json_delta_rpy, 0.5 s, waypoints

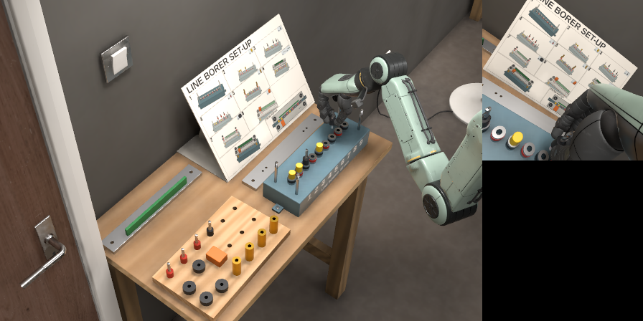R 507 -252 153, 0 1 -100, 97 -25 0, 7, tips 19 42 148, 31 69 150, 8 68 149, -13 52 68. Base. Camera 71 1035 1426, 33 -59 -73, -87 -49 0

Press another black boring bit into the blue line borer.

{"arm": {"position": {"x": -2.2, "y": -4.6, "z": -29.5}, "rotation": {"roll": -0.5, "pitch": -0.1, "yaw": -0.2}, "grip": 0.00, "thumb": {"thumb_x": 1.8, "thumb_y": 13.2, "thumb_z": -4.0}, "index": {"index_x": -1.8, "index_y": -8.7, "index_z": -2.9}, "middle": {"middle_x": -0.5, "middle_y": -5.8, "middle_z": -2.6}, "ring": {"ring_x": 0.0, "ring_y": -0.6, "ring_z": -0.1}}}
